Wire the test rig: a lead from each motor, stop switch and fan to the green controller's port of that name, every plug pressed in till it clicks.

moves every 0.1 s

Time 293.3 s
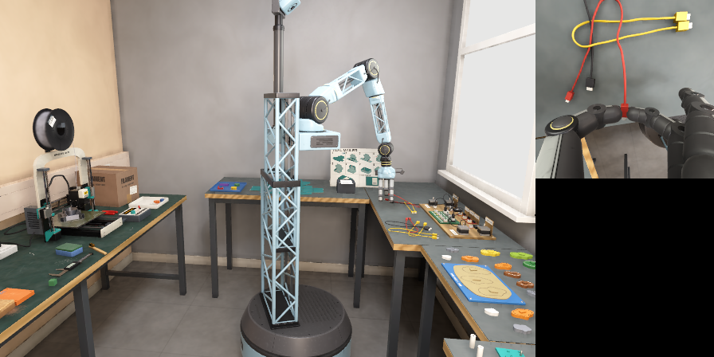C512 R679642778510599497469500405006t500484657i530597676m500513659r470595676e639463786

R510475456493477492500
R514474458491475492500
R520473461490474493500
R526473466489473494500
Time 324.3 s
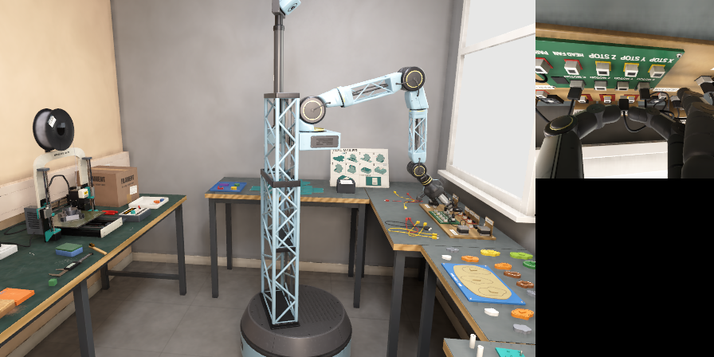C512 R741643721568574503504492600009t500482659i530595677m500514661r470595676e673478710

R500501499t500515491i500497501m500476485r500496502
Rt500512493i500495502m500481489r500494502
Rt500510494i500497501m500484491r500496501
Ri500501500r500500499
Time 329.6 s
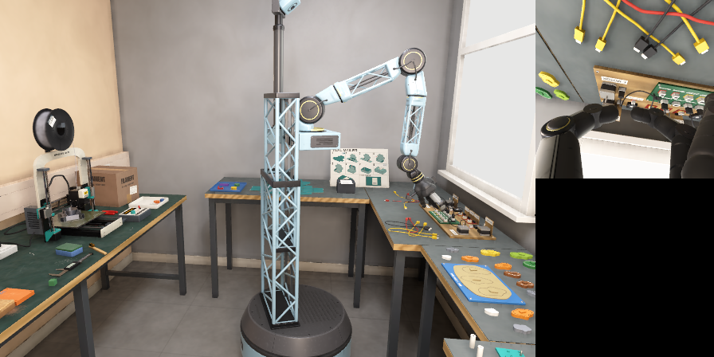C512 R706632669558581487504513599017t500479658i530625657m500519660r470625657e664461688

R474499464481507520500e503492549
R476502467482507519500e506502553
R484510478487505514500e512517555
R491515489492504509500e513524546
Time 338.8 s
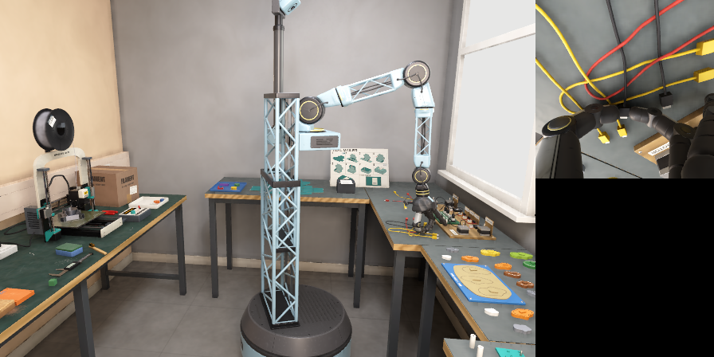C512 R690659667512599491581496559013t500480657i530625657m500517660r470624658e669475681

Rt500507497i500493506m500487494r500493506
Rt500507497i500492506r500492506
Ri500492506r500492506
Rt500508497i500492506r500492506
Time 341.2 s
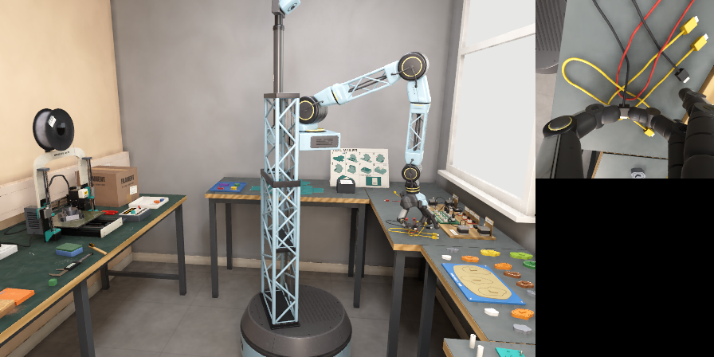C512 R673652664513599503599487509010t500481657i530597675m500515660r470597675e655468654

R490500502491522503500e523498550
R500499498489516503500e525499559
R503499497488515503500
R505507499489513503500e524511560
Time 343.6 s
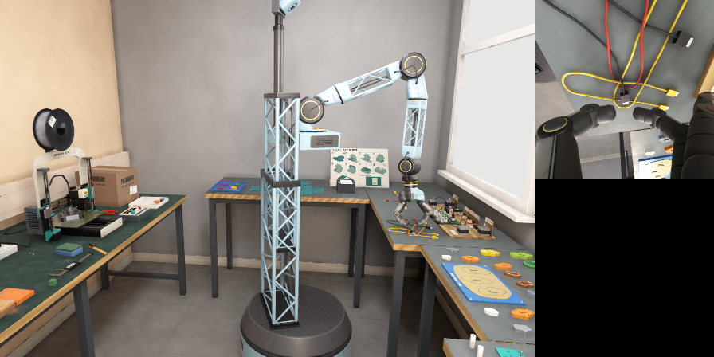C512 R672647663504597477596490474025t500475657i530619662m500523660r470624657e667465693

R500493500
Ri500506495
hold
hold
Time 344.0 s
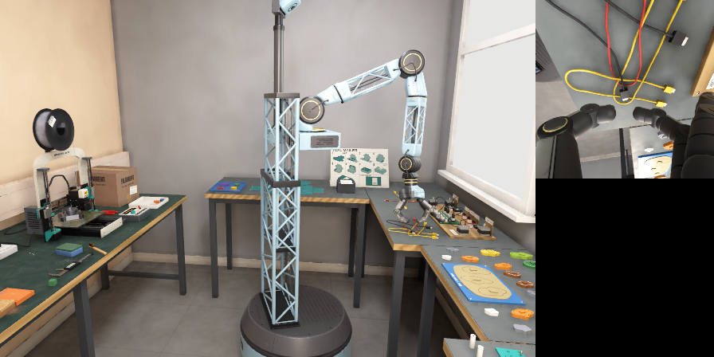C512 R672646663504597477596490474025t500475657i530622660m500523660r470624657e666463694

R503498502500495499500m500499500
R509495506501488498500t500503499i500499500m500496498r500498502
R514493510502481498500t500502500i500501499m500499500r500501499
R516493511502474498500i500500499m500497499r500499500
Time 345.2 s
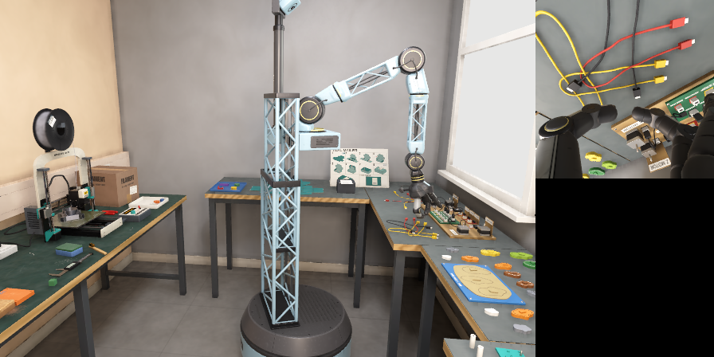C512 R693643678523597495564489576021t500476658i530624657m500521660r470623659e663460685

R522512514497477505500
R513520508498485504500
R505518503499493502500
hold
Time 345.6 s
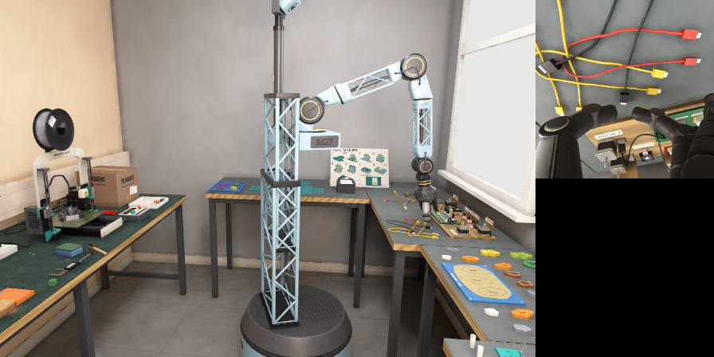C512 R699649682518598497544495590021t500476658i530624657m500521660r470623659e667467690

R500501501
hold
hold
R501507499500502499500
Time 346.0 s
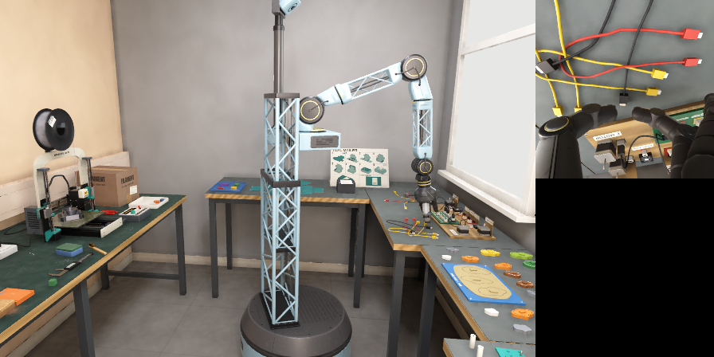C512 R699650682518598497544495590021t500476658i530624657m500521660r470623659e668467690

R502517499499505499500
R502522499499505499500
R501520500
R500512500
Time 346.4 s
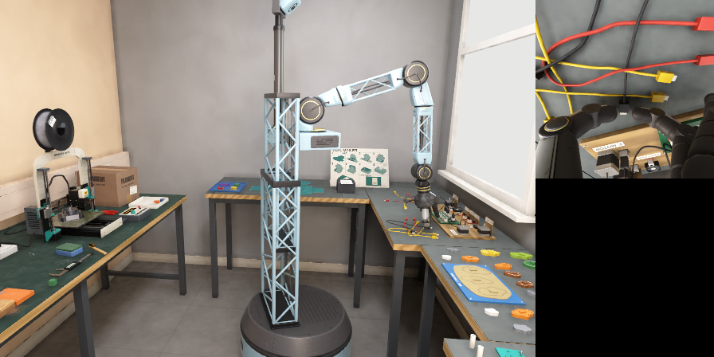C512 R700658682519598495549495587021t500476658i530624657m500521660r470623659e671475692

hold
Rr500502498
hold
Rt500504500m500496500
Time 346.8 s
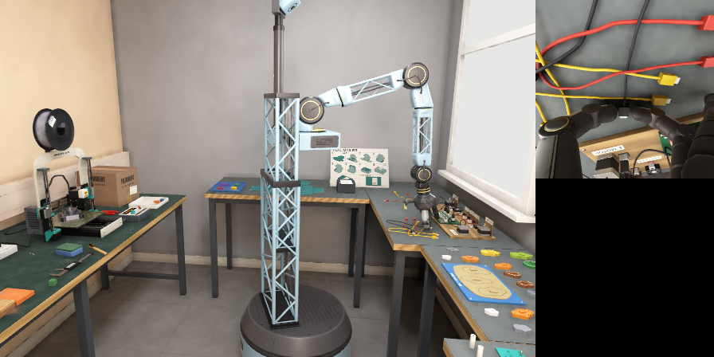C512 R700659682520598495549495587021t500477658i530624657m500521660r470623658e671476692

Rt500505500m500495500
Rm500495500
Rt500504500m500495500
Rt500499500m500499500
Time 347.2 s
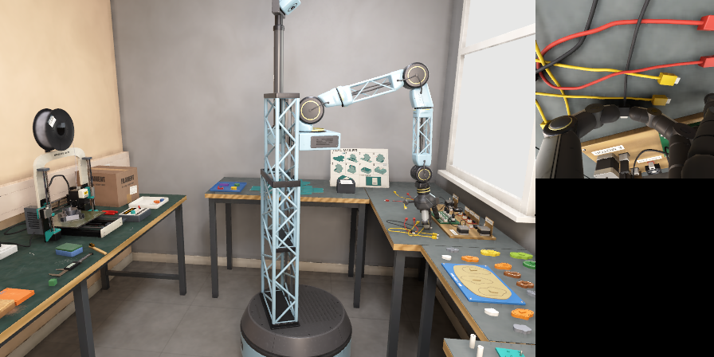C512 R700659682520598495549495587012t500481658i530624657m500516661r470623659e671476692

Rt500501498i500498502m500495497r500500499
Rt500501498i500495505r500498502
Rt500503499i500493506m500495498r500497502
Rr500497502
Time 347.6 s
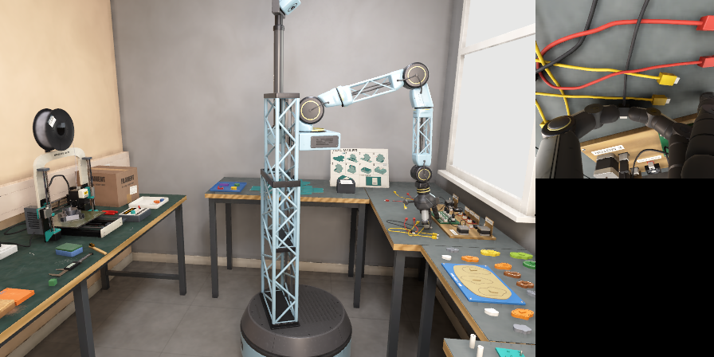C512 R700659682520598495549494587011t500480657i530619662m500515660r470621660e671476692

R500501499r500497502
R500499499t500503499i500496503r500498502
R499496499i500496503m500495498
R499488499t500503499
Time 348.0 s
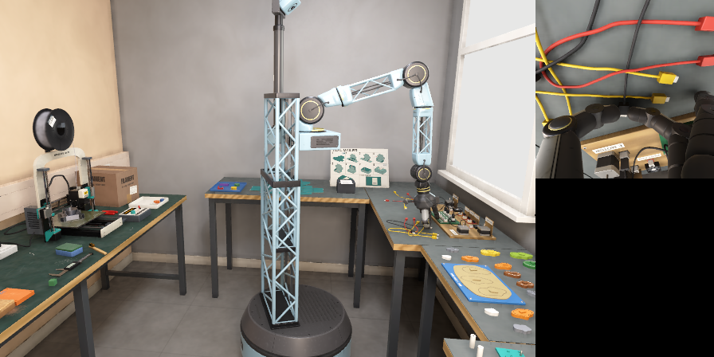C512 R700657682520598495549494587010t500481658i530614665m500514660r470618663e671475691

R500480500t500504498i500497502m500495498
R500481501i500497502m500494498r500499501
R500491500t500505498i500496503m500493497r500498502
Ri500495503m500492496r500497502
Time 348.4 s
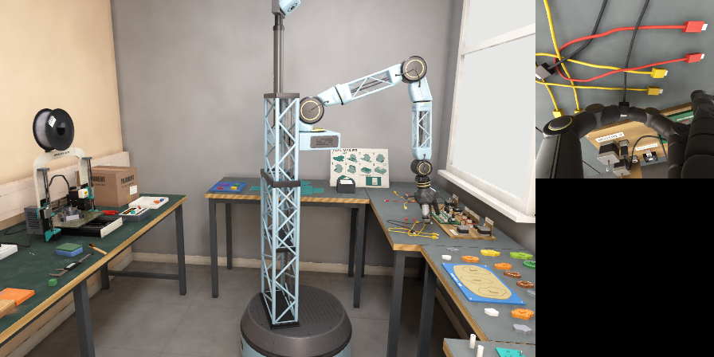C512 R700651682519598495549495587009t500481658i530611668m500514660r470616665e669469693

Rt500506497m500491495r500497502
Ri500495503r500498501
Rt500505498i500493504m500493497r500498501
Ri500492504m500494497
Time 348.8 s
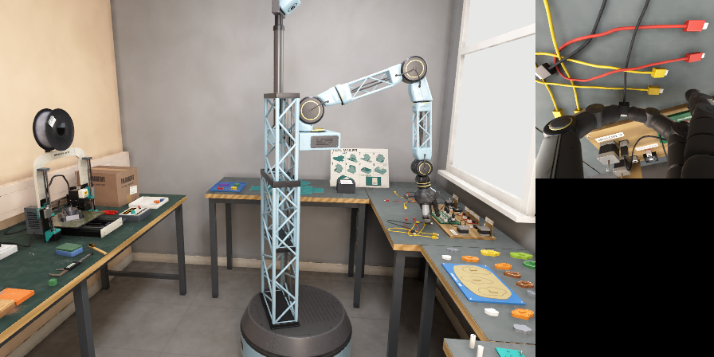C512 R700652682519598495549495587009t500482658i530603672m500514660r470606671e669469693

Ri500493503r500501499
Ri500494503
hold
R499500501500497501500
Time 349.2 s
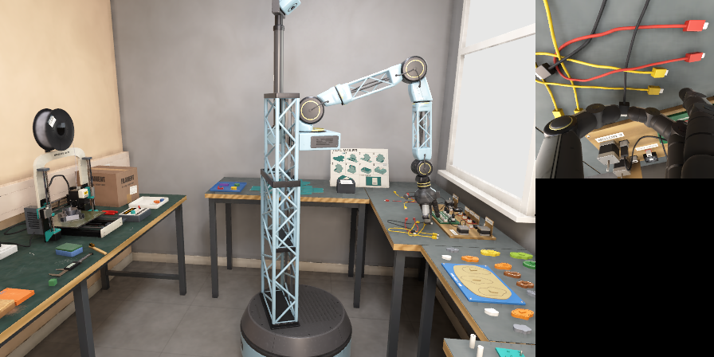C512 R700652682519598495548495587009t500482658i530597675m500514660r470603673e669469693

R494501505500489505500
R490501507500480509500
R490501507501473511500t500505497i500499500m500493496r500505497
R492501506503469510500t500506497m500492496
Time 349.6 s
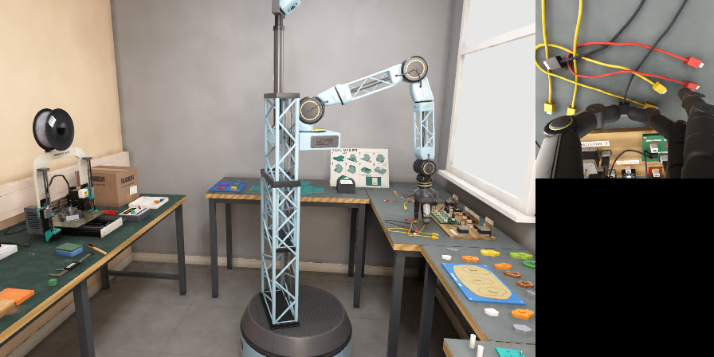C512 R696652685507600500518499598009t500482658i530595676m500514660r470605672e668469688

R493500505505467507500t500506496m500490495
R493500505506467503500t500507496m500489495
R493500506507467499500t500508495m500488493
R494501506507467496500m500487493
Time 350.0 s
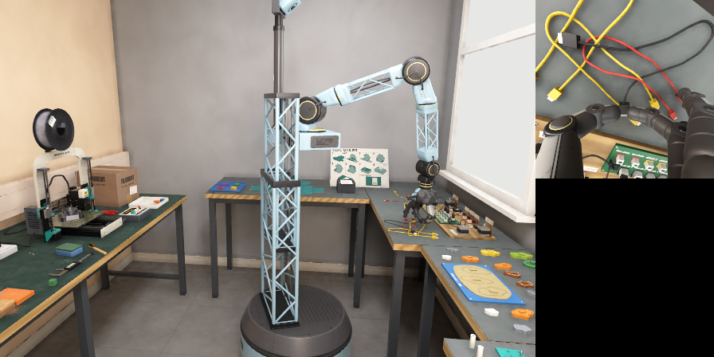C512 R693652688502599510469491595009t500482658i530595676m500514661r470608670e664471670

R495503506508468492500i500499501
R495507505507471490500
R496515503505481492500
R498519502503491495500t500506497m500491496
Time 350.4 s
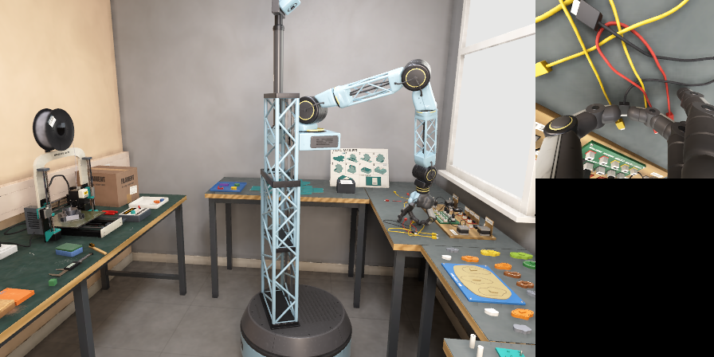C512 R691657690508598520436490576009t500482658i530594677m500514661r470608670e659477654

R500513502502497498500t500501499i500501500m500498499
Rt500499500m500501500
hold
R498504501t500498500i500499500m500501500
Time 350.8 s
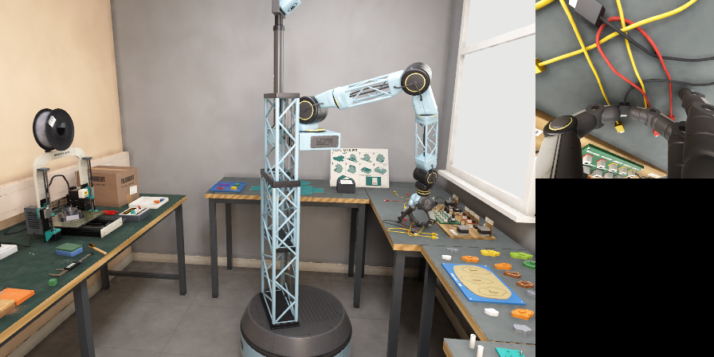C512 R692658690507597523435487575010t500481658i530596676m500515661r470608670e657481648

Rt500498500m500502500
Rt500496500i500499500m500504500
R498503501498500498500t500494500i500507497m500508500r500507495
Rt500496500i500521488r500511491
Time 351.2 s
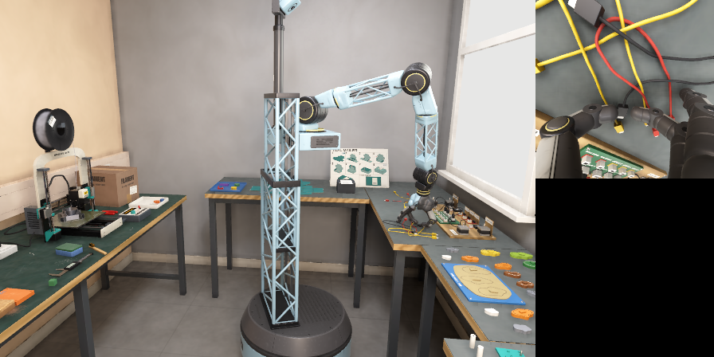C512 R691658690507597523435488575020t500477658i530600674m500521661r470611668e657481648

Ri500518489m500504499r500510492
Ri500521484r500509493
Rt500499500i500512490r500508493
Rr500509493
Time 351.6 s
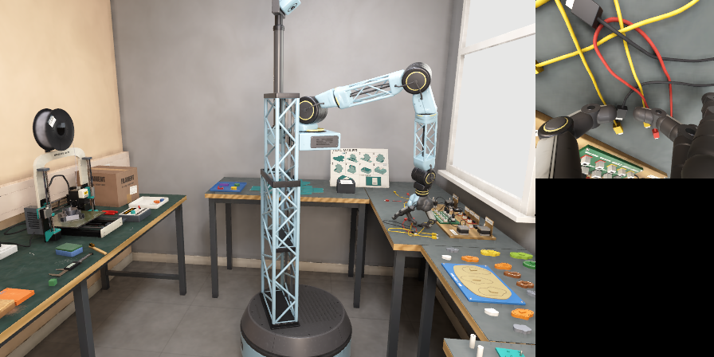C512 R691658690509597521435490575024t500476657i530623658m500523660r470618663e659480652

Rt500499501r500505496
R500499500r500505496
R500494500r500504496
R500489500t500499501
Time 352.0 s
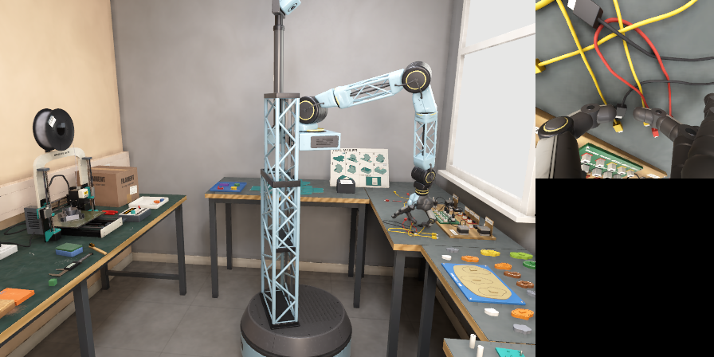C512 R691657690509597521435490575024t500475658i530624657m500523660r470622660e659479653

R500481500r500503497
R500477500r500503497
R500477500t500501500
R500481500
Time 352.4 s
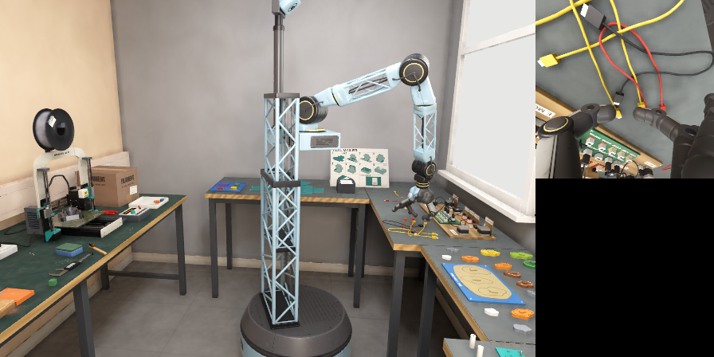C512 R691648690509597521435490575024t500475658i530624657m500523660r470621661e655471652

hold
R500497500r500503497
hold
R500500500
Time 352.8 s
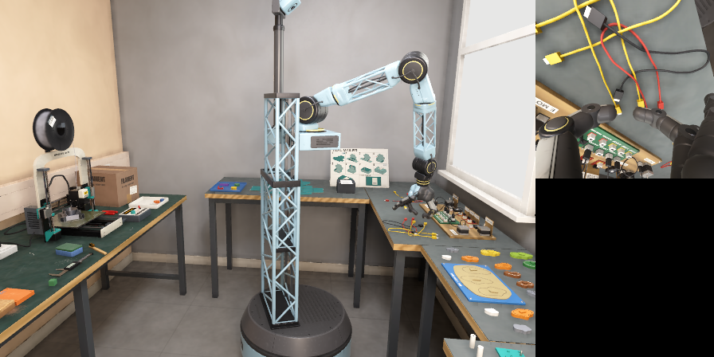C512 R691646690509597521435490575024t500476658i530624657m500523660r470619662e654469651

R501500501499499500500t500502499m500498500r500505495
R508499505494495501500t500501499r500505495
R515497509489490502500t500501500
R521497514487483505500t500501499m500498499
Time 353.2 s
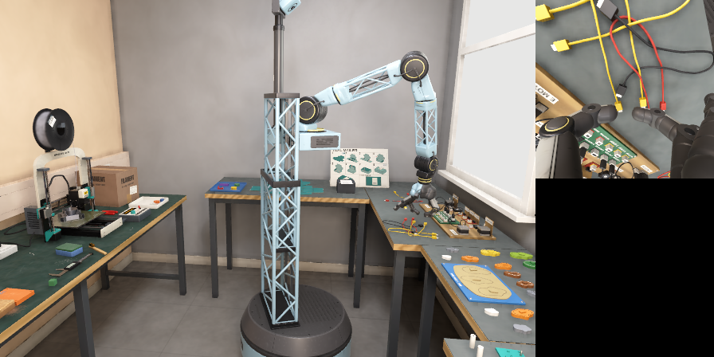C512 R695646692505599512427496568021t500477658i530624657m500521660r470619662e659467661

R522501513488480507500t500504498i500497503m500494497r500503498
R516510508492484506500t500499500i500501500m500499500r500506495
R509516505497490504500t500502499i500498502m500496499r500504497
R504512503499495502500t500500501i500501499m500502502r500503497
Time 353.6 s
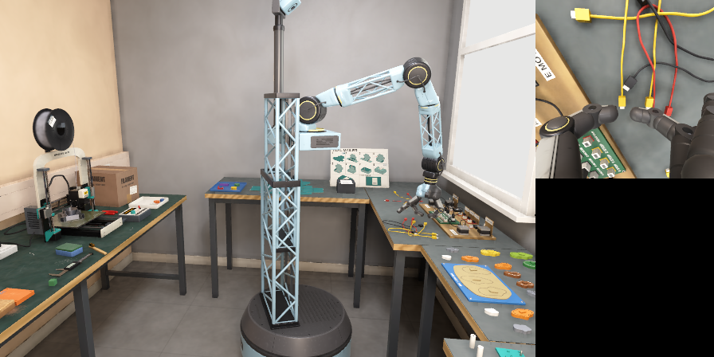C512 R701650695496600503415495552016t500478657i530623658m500517659r470623659e664473669

hold
R500500499500500500500
hold
hold
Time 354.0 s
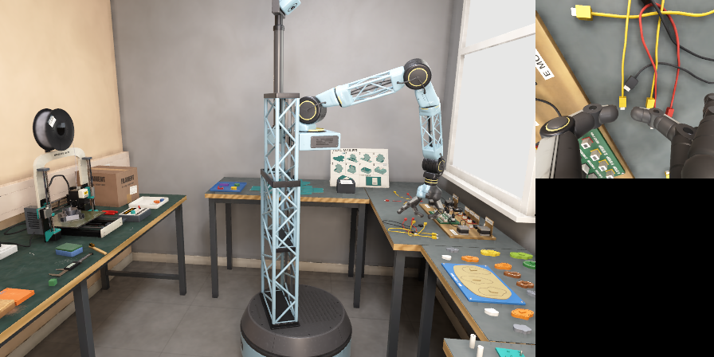C512 R701650695495600503415495552018t500478658i530625657m500519660r470624657e665475668

R501511500501499499500
R501521502501497499500
R501523501
R501518501
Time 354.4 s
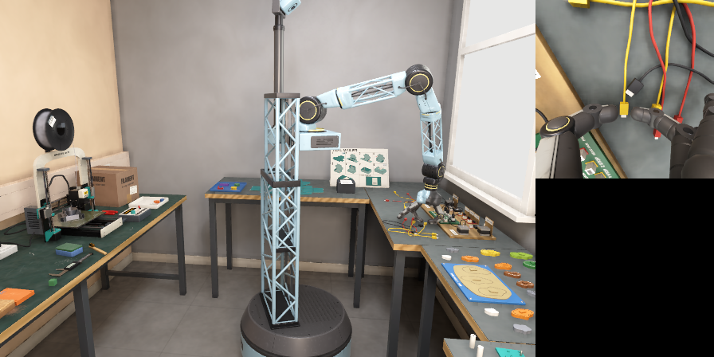C512 R702658695496600504413495549018t500478658i530625657m500519660r470624657e667481668

R500510501
hold
R499501500
Rt500501501m500498500
Rt500505501m500495500
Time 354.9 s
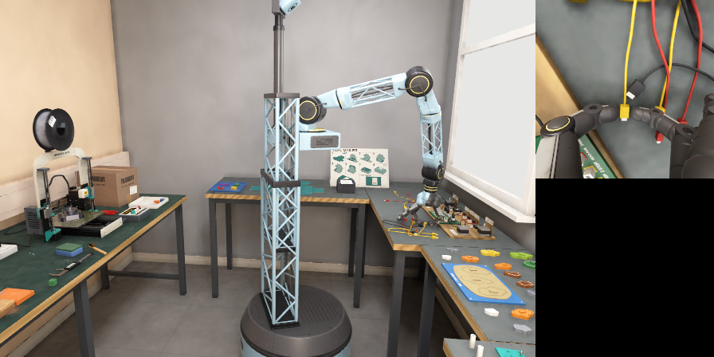C512 R702660696496600504413495549016t500479657i530625657m500518660r470624657e667483669

hold
Rm500495500
Rt500499500m500498499
Rt500502498i500495504m500493496r500495504
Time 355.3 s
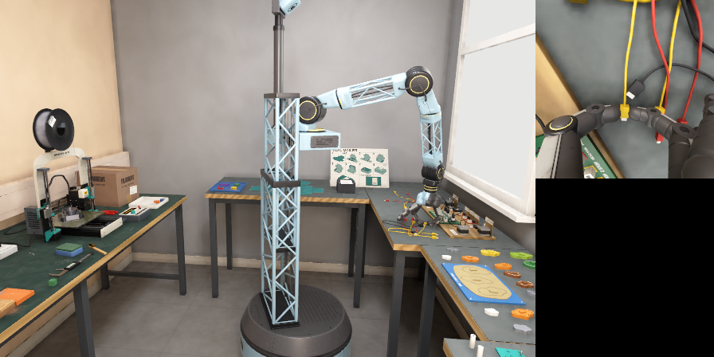C512 R702660696496600504413495549010t500482657i530624657m500515660r470624657e667483669

Rt500505497i500493506m500489494r500493506
Rt500506497i500492506m500489494r500492506
Rt500507497i500492506m500489494r500492506
Ri500492506r500492506
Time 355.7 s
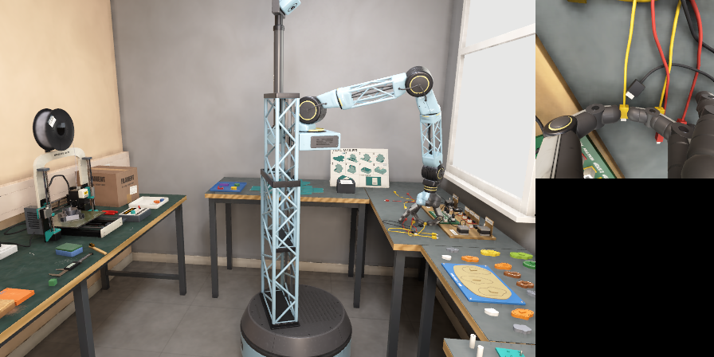C512 R702660696496600504413495549008t500482657i530615664m500514659r470615664e667483669

Ri500492505m500489495r500492505
Ri500492505r500492505
R500500500i500492505r500492505
R501497500t500507497i500492505r500492505
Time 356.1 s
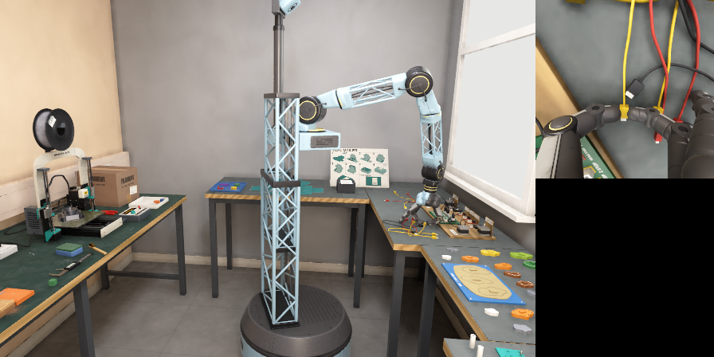C512 R701659696495600504413494549008t500482657i530610668m500514660r470609668e667483668

R501492500
R501484500i500492505m500488494r500492505
R500479500i500492504r500491504
R500485500i500491504r500492504
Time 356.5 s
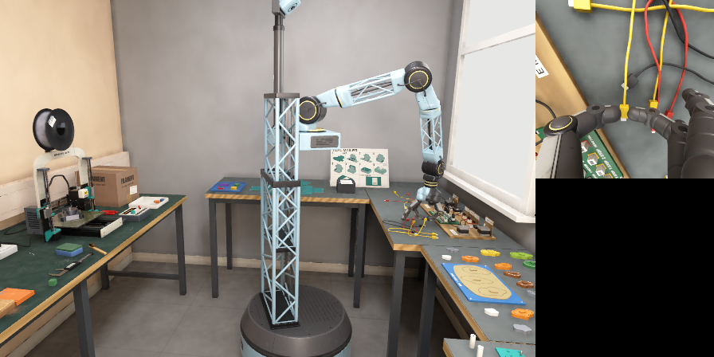C512 R702653696496600504413495549008t500482657i530599674m500514660r470598675e665478668

hold
hold
hold
hold
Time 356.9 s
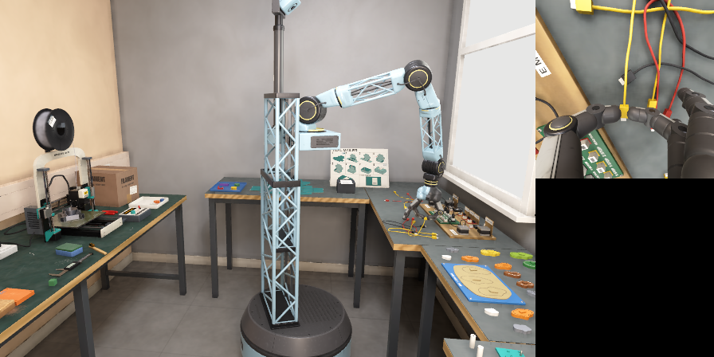C512 R702652696496600504413495549008t500482657i530595676m500514660r470595676e665477668

hold
R502491489500501501500
R505483478500504503500
R507476467500507505500
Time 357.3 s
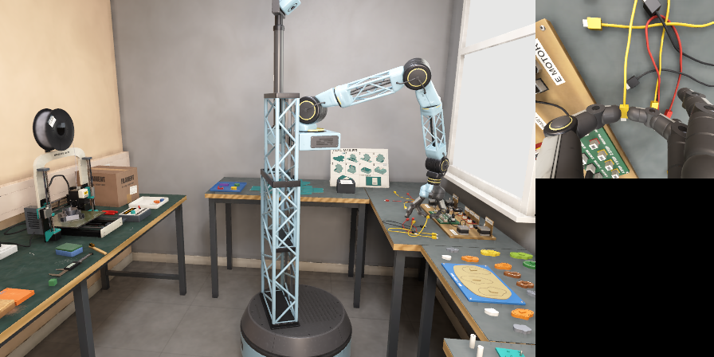C512 R703648690494600504415493553008t500482657i530595676m500514660r470595676e662475663

R509476462499509507500
R511478459498511508500
R511482457498513508500
R511487454498515507500
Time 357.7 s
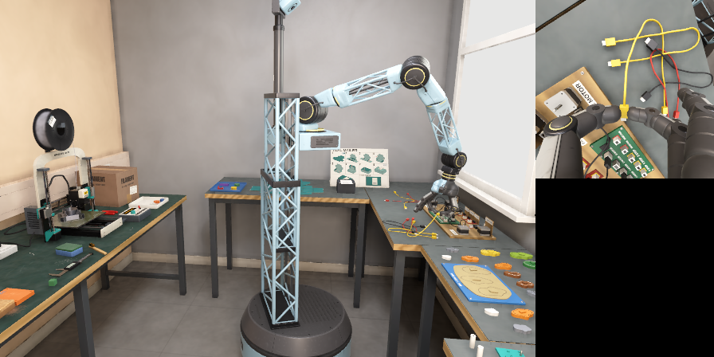C512 R707639671483599503427485567008t500482657i530595676m500514660r470595676e656474651

R511490453498515506500
R510494452498515504500
R508496452498516502500
R503498451499517500500
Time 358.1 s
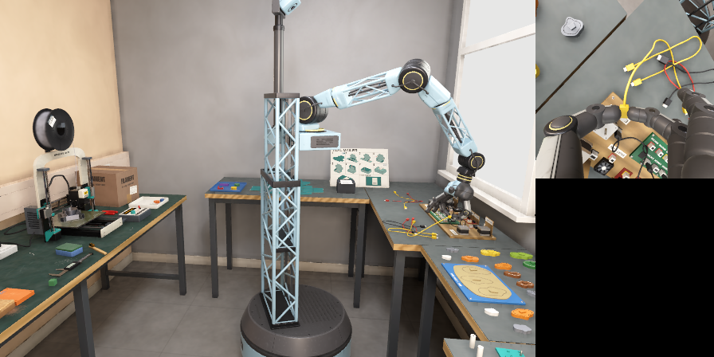C512 R711636651479598506446484583008t500482657i530595676m500514660r470595676e653478643

R499500451499516499500
R494504451499516497500
R490509454500515495500
R487518464502514494500
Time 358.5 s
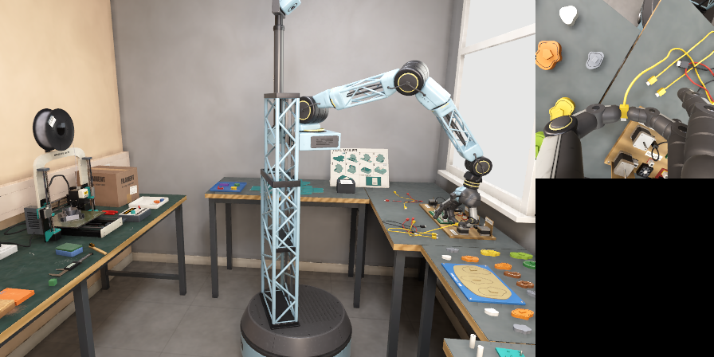C512 R709639631485598510466486593008t500482657i530595676m500514660r470595676e645481632

R487527478502513494500
R493533502502512494500
R499535521502510494500
R501533520501506495500
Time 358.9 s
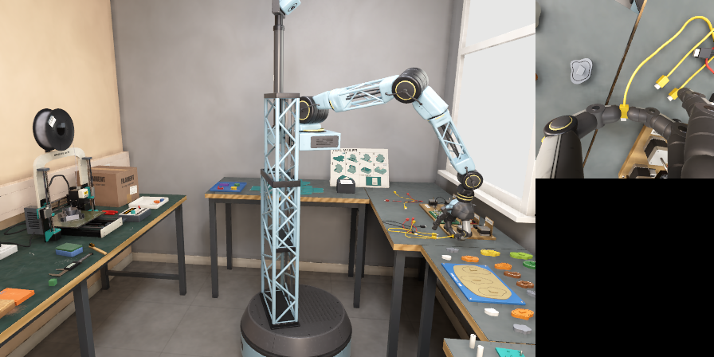C512 R706653633495599515481484597008t500482657i530595676m500514660r470595676e642488626

R500528510t500506497m500491495
R500516503500501499500t500502499m500497498
R500505501t500499500m500500501
Rm500501500
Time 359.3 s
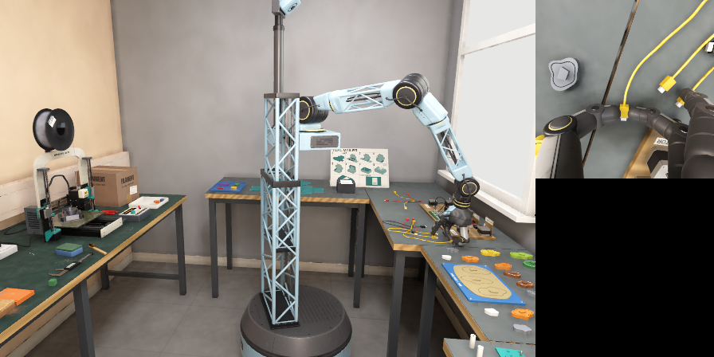C512 R706659634497599516482483597010t500481657i530597674m500515661r470595676e644494626

Rt500499500
Rt500499500
Rt500497500i500499501m500503499r500502499
Rt500494500i500506497m500506499r500511494
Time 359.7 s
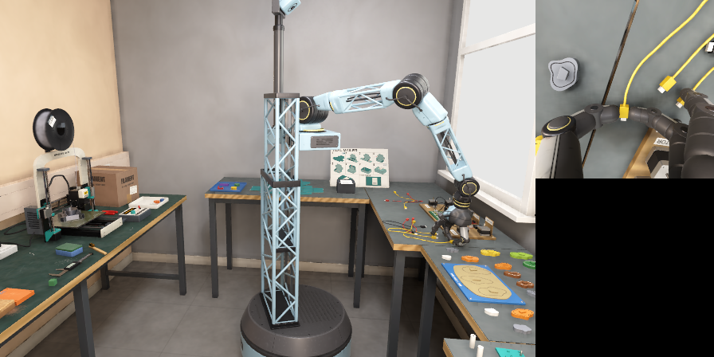C512 R706659634497599516482483597014t500479657i530598674m500517660r470596676e643494626

Ri500514493m500506500r500517491
Rt500497500i500523485m500503500r500517490
Ri500519487r500516489
Rt500499501i500512491r500513490
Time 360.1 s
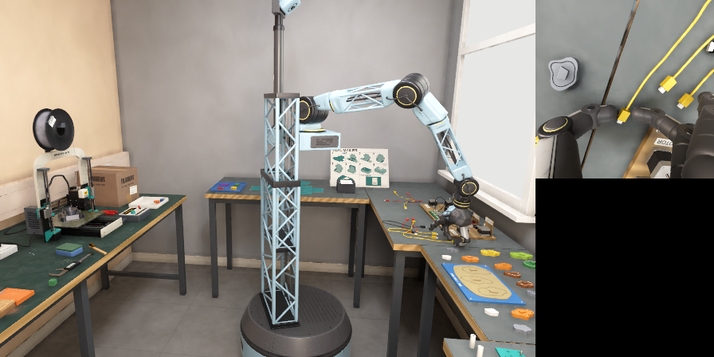C512 R706659634497599515482484597022t500476657i530621660m500521660r470617663e644494626

R500499500i500505495r500509492
R500495500i500502498r500505496
R500489500t500500501i500501499r500503498
R500482501t500501500
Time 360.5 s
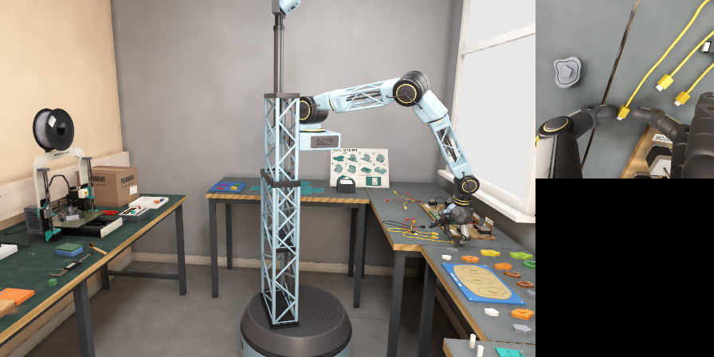C512 R706656634497599515482485597023t500475658i530621660m500521660r470625657e644492626

R500478501i500505496
R500477500t500501500r500501499
R499479500t500501500i500502498
R499488500
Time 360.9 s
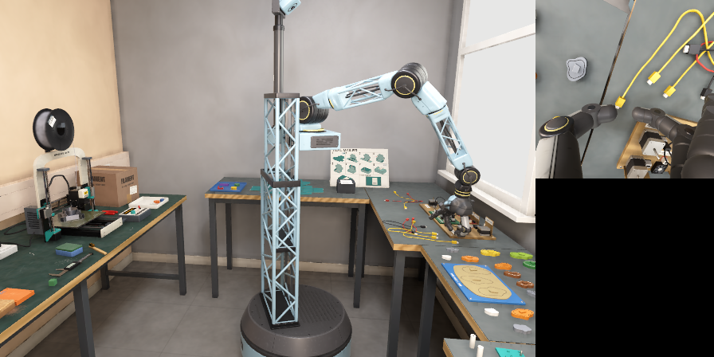C512 R706646634497599515482485597021t500476658i530625657m500521660r470623658e641484627

R500496500
hold
hold
R498490510500498497500t500502500m500499501
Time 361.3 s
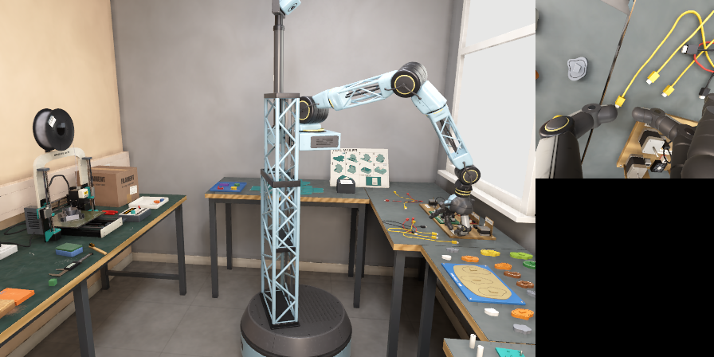C512 R706646634498599515482484597021t500477658i530625657m500521660r470623658e641483627

R496481522501495493500t500501500m500499500r500501499
R493478536500491488500t500503498i500497503m500495498r500499500
R490481548500488485500t500499500i500499500m500499500r500501498
R490488557499485484500t500502499i500498502m500496499r500501499
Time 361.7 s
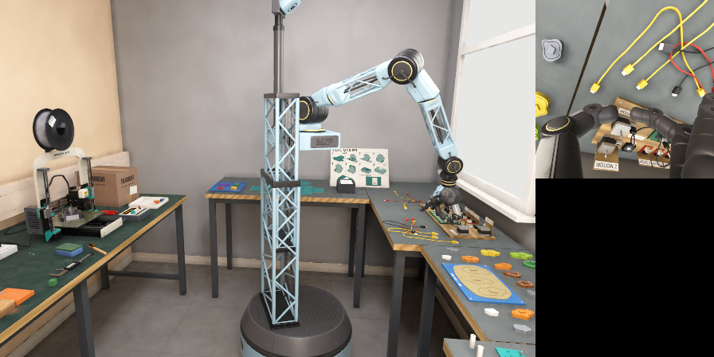C512 R703638651514598516465490593017t500478657i530622659m500518659r470619662e638470629

R490495558497484485500t500500501i500501499m500500501r500505495
R492499549497486489500t500501500m500498500r500505495
R494500539496488494500m500501501r500503497
R494501532496490496500t500501500i500503497
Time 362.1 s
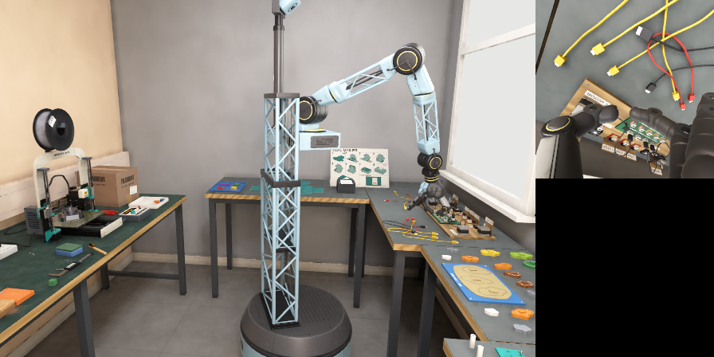C512 R700637671525596515446501584015t500479658i530622659m500517660r470619662e647461647

R495502532496490497500r500503497e526491552
R495502534495489499500r500503497
R495501536494488501500r500503497
R496501537494489502500i500504496
